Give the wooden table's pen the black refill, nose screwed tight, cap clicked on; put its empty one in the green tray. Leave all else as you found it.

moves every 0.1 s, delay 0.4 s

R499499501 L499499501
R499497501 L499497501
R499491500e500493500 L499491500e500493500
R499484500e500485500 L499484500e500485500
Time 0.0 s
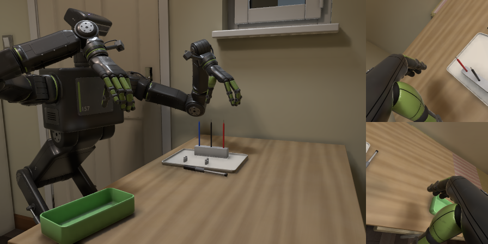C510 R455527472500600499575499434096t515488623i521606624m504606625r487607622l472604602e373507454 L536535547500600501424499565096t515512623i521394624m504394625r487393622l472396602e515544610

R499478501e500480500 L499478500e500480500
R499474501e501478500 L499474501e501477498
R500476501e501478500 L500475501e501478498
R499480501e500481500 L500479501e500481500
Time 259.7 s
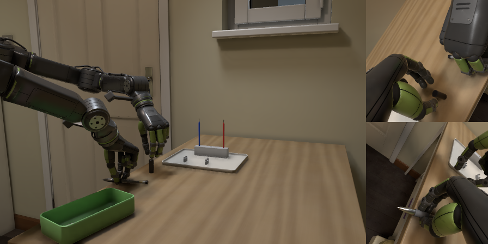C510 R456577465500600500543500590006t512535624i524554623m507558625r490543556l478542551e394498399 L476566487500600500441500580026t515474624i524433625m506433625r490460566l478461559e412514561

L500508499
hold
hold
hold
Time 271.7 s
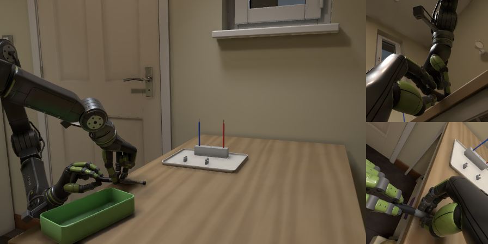C510 R454577465500600500543500590006t512535624i524554624m507557625r490543556l478542551e394498399 L439580468598500481500600499005t515465624i525445625m506446626r490457556l478458550e358568533

L507499499t503477491i497513495e501500497
L507499499i497513494r500500499e501500497
L507500499e502500498
hold
hold
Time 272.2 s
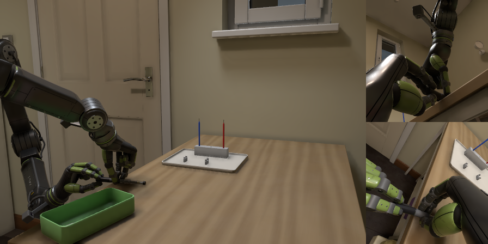C510 R454577465501600500543500590006t512535624i523555624m507558625r490543556l478542551e394498399 L439580468598500481500600499004t515465624i523445626m506446625r490457557l479458551e358568532

hold
L502499499t503479492i497512495m499508496
L499499500t502482494i498510496m499506497
L496499501t502484494i498509496
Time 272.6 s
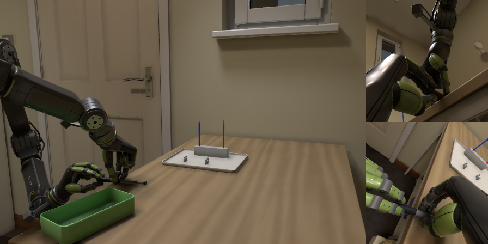C510 R454577465501600500543499590006t511535624i523554624m507558625r490543556l478542551e394498399 L440580468598500481500600499004t515465624i524446625m506446625r490457556l479458551e359568532

L495499501t502486495i498508497m500505498
L495500501t502487496m501504498
Lt502488496i498507497
hold
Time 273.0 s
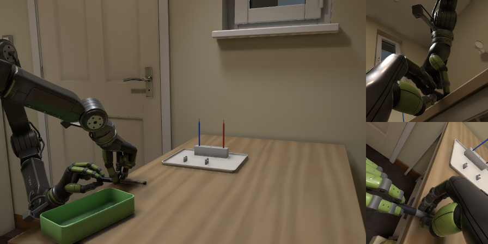C510 R454577465501600500543499590006t511535624i523554624m507558625r490543556l478542551e394498399 L440580468598500481500600499004t515465624i524446625m505446625r490457556l479458551e358568532

L497499500m500504498
Rt507528488i498491496m498486493l500500499 Lt501489497
R498507499t506523492i499494498m498488495 L498499500t501490497i498507498m500503498
R498504499t505519493i499496498m498490496 L499500500t501490497i498506498
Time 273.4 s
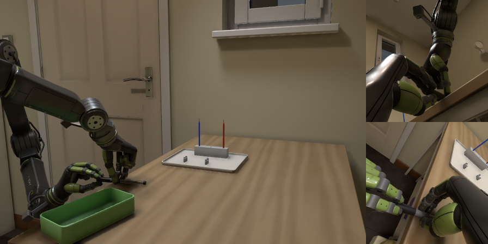C510 R454577465500600500543500590006t511535624i523554624m507558625r490543556l478542551e394498399 L439580469598500481500600499005t515465624i524445625m506446626r490457556l479458551e358568532

R499501499t505516495i499497499m499491497 L499499500t501490497
R499499499t505515496i499498499m500492497 L499498500t501491497m500503499
R501498499t504513496 L501498499i499506498
R504499499t504512496i500498499 L504498499m500502499
R506499499t503511497m499492497 L506499499
R505499498m499493497 L505499499t501492498
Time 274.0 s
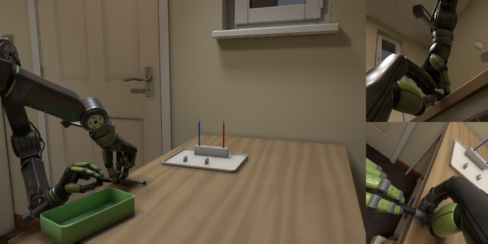C510 R454577465500600500542500591007t512535624i523555624m506558626r490543556l478542551e394497398 L439580468598500481500600499006t515466624i524445626m506446625r490457556l479458551e358568532

R503499498t503510497i500499500 L503499499
hold
Rt502510497
hold
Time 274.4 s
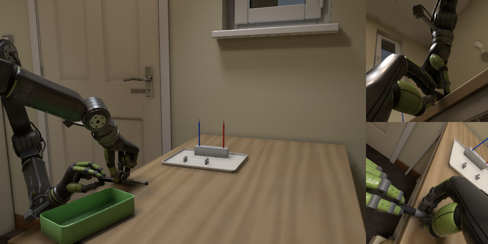C510 R456577465500600500542500591007t512535624i523556624m507558626r490543556l478542550e394498399 L441580468598500481500600499005t515466624i524445626m507445625r490457556l479458551e359568532

Lt501494498i499504498
Lt500498500i500501500m500501500
Rt502509497 Lt500501500i500499500m500499500
Lt500503500i500497500m500496500
Lt500505500i500495500m500494500
Lt500509500i500488500m500487500r500502503l500501501
Lt500506500i499491500r500503504l501502505
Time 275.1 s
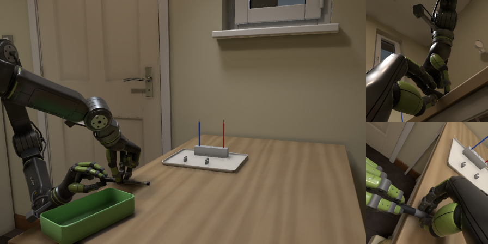C510 R457577464500600500543500591008t512535624i524556625m506558626r490543556l478542550e394499400 L442580468598500481500600499006t515466624i524445626m507445625r490457556l479458551e360568531

Lt500501500m500495500r500502506l500501504
Li500499500l500501503
Lr500500502l500500502
Rt500508498i499497499 Lr500500502
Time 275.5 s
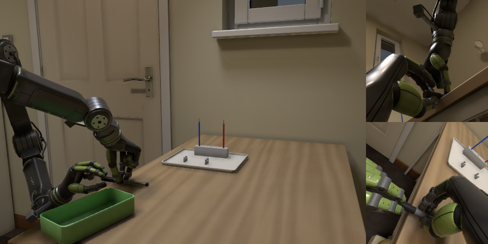C510 R457577464500600500543500590008t513535624i524557625m506558626r490543556l478542550e394499400 L442580468598500481500600499018t515472624i524439626m507438626r490457557l479458551e360568531

Lr500500502l500500502
Lr500500502
Lr500500502l500500502
Lr500500502
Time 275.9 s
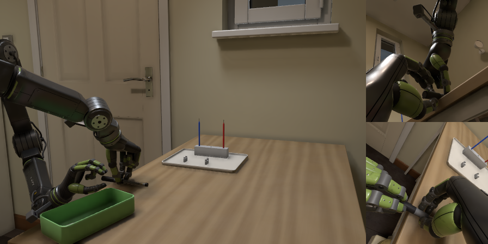C510 R457577464500600500543500590008t513535624i524557625m506558626r490543556l478542550e394499400 L442580468598500481500600499025t515473624i524433626m507433626r490459562l478460556e360568531

R500499499 L498499500t500503500i500498500m500497500
R504499497 L494499501l500501501
R507499494 L488499502
R510500491 L482498505
R512500489 L479497509l501500500
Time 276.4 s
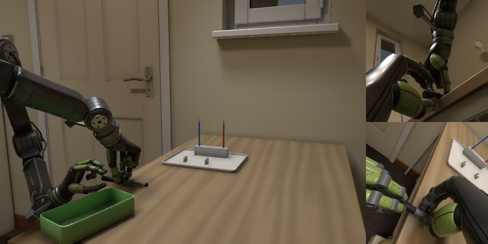C510 R457577464500600500543500590008t512534624i523557625m506557626r490543556l478542550e394499400 L442580468598500481500600499025t515473624i524433626m507433626r490460566l478460559e359568531

R514499488 L485493519
R514499488 L494488530
R512499490e499511509 L501483540e492490537
R509500493e499511508 L505481544e493487539
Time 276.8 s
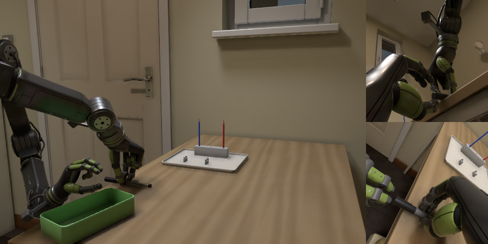C510 R460577462500600500543500590008t512534624i523557625m506557626r490543556l478542550e394501401 L437580469598500481500600499030t515476625i524431626m507430626r490460566l478461560e357568534

R504500495t499509498m500495498 L505482541
L505483536500500499500
L503487526
L502492515
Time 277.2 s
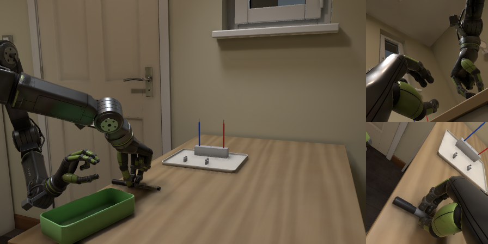C510 R466577457500600500543500590008t512534624i523557625m506557626r490543556l478542550e394505404 L434575481598500480499600499030t515476624i524431626m507430626r490460566l479461560e352565547

L501496506
hold
hold
hold
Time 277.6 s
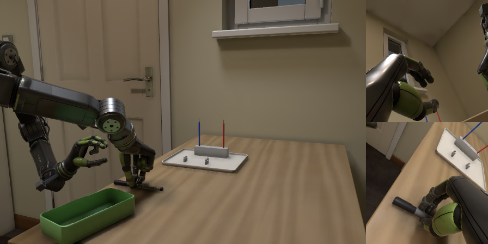C510 R467577456500600500543500590008t512534625i523557625m507558626r490543556l478542550e394506406 L437568497598500480500600499030t515476624i524431626m507430626r490460566l479461560e351559561

Rt500504499i500498500m500497499
Rt501500500i500499500m500499500
Rt500498500i500502500m500502500
Rt500496500i500505500m500504500
Rt500492499i500510500m500510499r500499502l500499501
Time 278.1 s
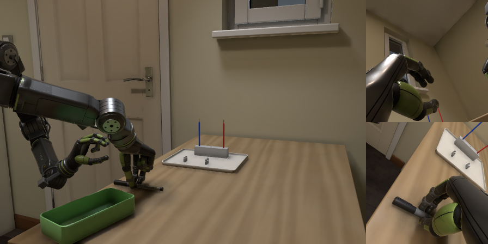C510 R467577456500600500543500590008t512534625i523557625m507558626r490543556l478542550e394506406 L437568499598500480500600499030t515476624i524431626m507430626r490460566l479461560e351559562

R499499499t502493499m499510499r500497503l501498505
Ri500504500m499508499r500498506l500499504
Rt502499500i500501500m500501500r500499504l501498504
Rm500498500l501499504
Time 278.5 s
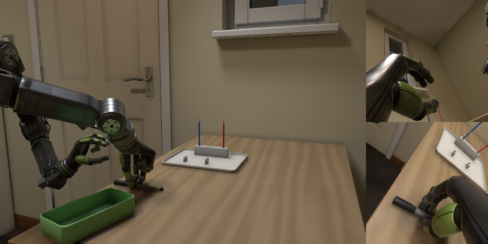C510 R468577456500600500543500590013t512532625i524560625m507560626r490543556l478542551e394506406 L437568499598500480500600499030t515476624i524431626m507430626r490460566l479461560e351559562

Rt501502500r500501504l501499504
Rl500501503
Rt500501500r500500502l500500502
Rr500500502l500500501
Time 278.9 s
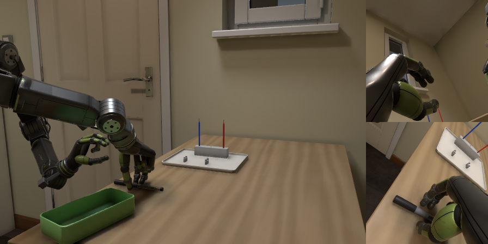C510 R468577456500600500543500590027t514526624i524566625m506569625r490540561l478539555e394507405 L437568499598500480500600499030t515476624i524431626m507430626r490460566l479461560e351559562

Rr500499501
hold
R499498499
hold
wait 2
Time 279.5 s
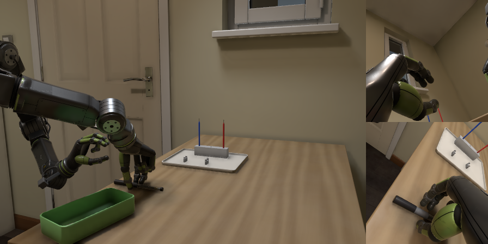C510 R468577456500600500543500590024t515527624i524566625m506567625r490540566l479539560e394506405 L437568499598500480500600499030t515476624i524431626m507430626r490460566l479461560e351559562

R499493499t500497500i500503500m500503500
R499485499e499495493
R498475499e499489488
R495469499
R488465498
R480465497
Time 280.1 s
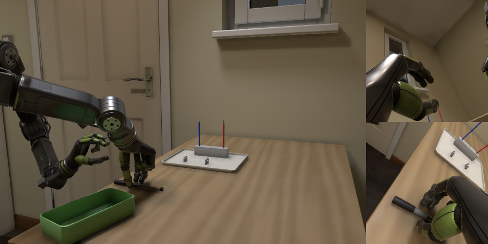C510 R468575455500600500543500590027t515526624i524568625m506568625r490540566l479539560e394506405 L437568499598500480500600499030t515476624i524431626m507430626r490460566l479461560e351559562

R473465496
R470468496
R477476497
R486486498 L499499500
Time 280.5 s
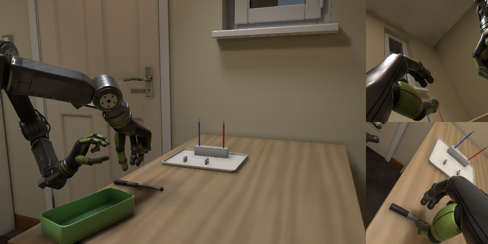C510 R464562455500600500543500590030t515524624i524569625m506570625r490540566l479539560e393498397 L437568499598500480500600499030t515476624i524431626m507430626r490460566l479461560e351559562

R493494499e498492497
Re500494501
hold
hold
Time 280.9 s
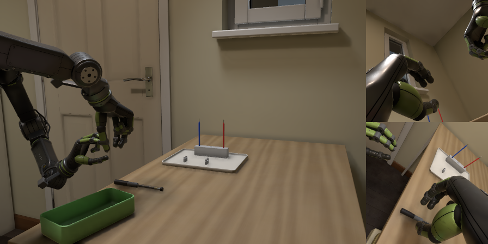C510 R454550454501600500543500590030t515524624i524569625m506570625r490540566l479539560e389485385 L437568499598500480500600499030t515476624i524431626m507430626r490460566l479461560e351559562

hold
hold
hold
hold
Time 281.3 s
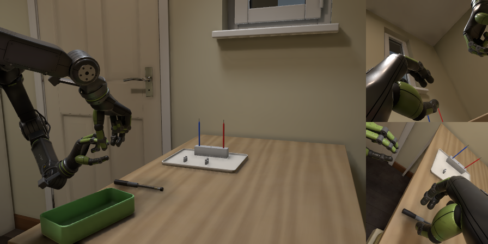C510 R453549454500600500543500590030t515524624i524569625m506570625r490540566l479539560e389483384 L437568499598500480500600499030t515476624i524431626m507430626r490460566l479461560e351559562

hold
hold
hold
hold
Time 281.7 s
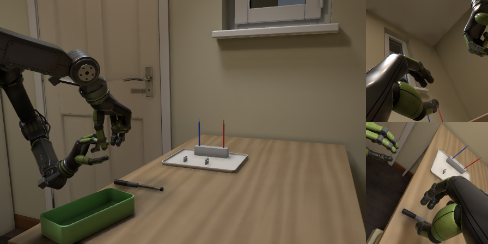C510 R453549454500600500543500590030t515524624i524569625m506570625r490540566l479539560e389483384 L437568499598500480500600499030t515476624i524431626m507430626r490460566l479461560e351559562

hold
hold
hold
hold
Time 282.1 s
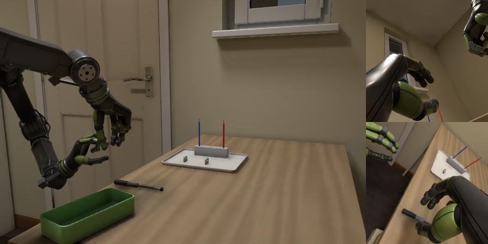C510 R453549454500600500543500590030t515524624i524569625m506570625r490540566l479539560e389483384 L437568499598500480500600499030t515476624i524431626m507430626r490460566l479461560e351559562

done
